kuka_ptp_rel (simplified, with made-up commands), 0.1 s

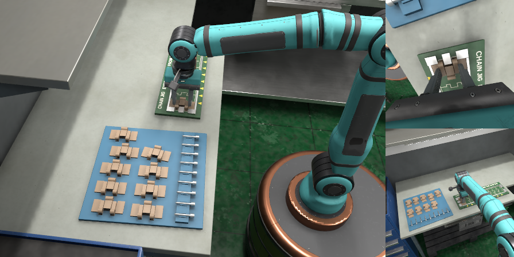R joints 11 -1 106 0 75 88, 625 -110 31, 0 0 -100, 99 -15 0, 40. Camera 684 813 896, -7 -68 -73, -100 6 5

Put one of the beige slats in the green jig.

PTP_REL {A1 0.01, A2 -0.02, A3 0.02, A4 0.02, A5 -0.04, A6 -0.06}
GRIP(54.1)
